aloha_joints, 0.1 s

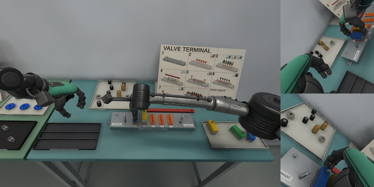R joints 89 -2 -89 83 45 -88 85, 494 159 73, -1 -1 -100, 100 1 -1, 56, tips 15 10 124, 24 81 125, 6 80 126, -11 42 56, -22 42 51. L joints 132 99 -114 116 98 -66 -13, 431 376 161, -1 0 -100, -86 51 1, 36, tips 15 -22 124, 24 -72 125, 6 -72 125, -10 -40 66, -21 -39 59. Torso joints 243. Base. Camera 121 160 535, 73 -3 -68, -1 -100 4
[2.311, 1.735, -1.991, 2.031, 1.715, -1.158, -0.230, 0.37, 0.015, -0.022, 0.124, 0.024, -0.072, 0.125, 0.006, -0.072, 0.125, -0.010, -0.040, 0.066, -0.021, -0.039, 0.059, 1.556, -0.040, -1.549, 1.448, 0.793, -1.528, 1.480, 0.58, 0.015, 0.010, 0.124, 0.024, 0.081, 0.125, 0.006, 0.080, 0.126, -0.011, 0.042, 0.056, -0.022, 0.042, 0.051, 0.243, 0.000, 0.000, 0.000]

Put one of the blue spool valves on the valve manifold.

[2.311, 1.734, -1.991, 2.032, 1.713, -1.158, -0.228, 0.38, 0.015, -0.021, 0.124, 0.024, -0.073, 0.125, 0.006, -0.073, 0.125, -0.010, -0.040, 0.066, -0.021, -0.039, 0.060, 1.582, 0.025, -1.509, 1.531, 0.818, -1.570, 1.464, 0.64, 0.015, 0.005, 0.124, 0.024, 0.087, 0.125, 0.006, 0.087, 0.126, -0.010, 0.041, 0.058, -0.021, 0.041, 0.051, 0.243, 0.000, 0.000, 0.000]
